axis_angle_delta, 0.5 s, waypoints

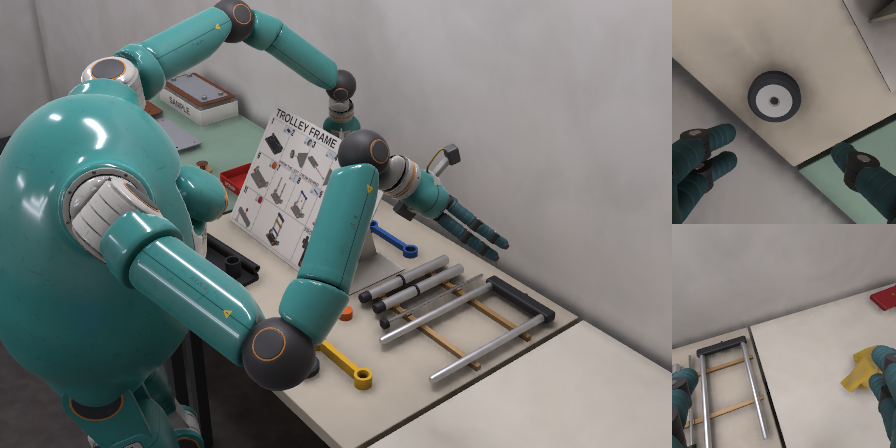R 543 -297 1141, 77 8 -64, 11 -99 0, 126, tips 0 -75 146, 12 74 147, -12 74 147. L 540 499 854, 8 24 -97, -95 31 0, 72, tips 0 45 145, 12 -44 147, -12 -44 146. Base. Camera 73 -1343 1823, 20 83 -52, 97 -24 -1

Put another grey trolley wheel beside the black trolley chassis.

right position: 0.0 0.0 -0.1; rotation: -0.13 -0.38 0.92 0.2; thumb: 0.0 0.0 0.0; index: 0.0 0.0 0.0; middle: 0.0 0.0 0.0
left position: 0.7 -1.0 -6.3; rotation: 0.76 -0.64 0.01 0.4; gripper: 7.2; thumb: 0.0 0.0 0.0; index: 0.0 0.0 0.0; middle: 0.0 -0.1 0.0
base: 0.0 0.0 0.0
